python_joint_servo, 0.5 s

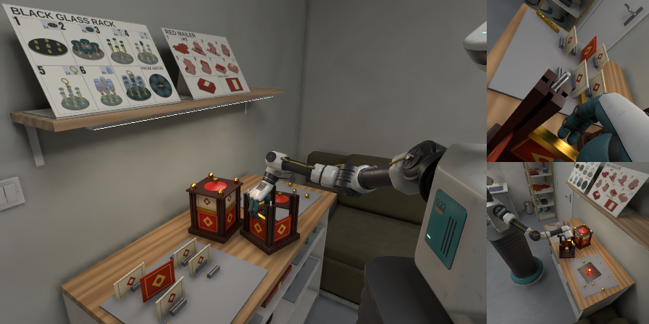R joints 24 57 61 87 -84 -73, 423 -564 143, 2 2 -100, 66 75 3, 24, tips 15 28 124, 23 66 126, 7 67 125, -10 41 62, -21 39 56. Torso joints 443. Base. Camera 346 436 724, 14 -93 -33, -99 -15 0
arm.servo_j([0.412, 0.994, 1.060, 1.524, -1.465, -1.275])
arm.gripper.move(0.024)
arm.move_thumb(0.015, 0.028, 0.124)
arm.move_index(0.023, 0.066, 0.126)
arm.move_middle(0.007, 0.067, 0.125)
arm.move_ring(-0.010, 0.041, 0.062)
arm.move_little(-0.021, 0.039, 0.056)
torso.move(0.443)
base.move(0.000, 0.000, 0.000)

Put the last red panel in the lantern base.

arm.servo_j([0.402, 1.048, 1.134, 1.570, -1.483, -1.206])
arm.move_ring(-0.010, 0.041, 0.065)
arm.move_little(-0.022, 0.039, 0.059)
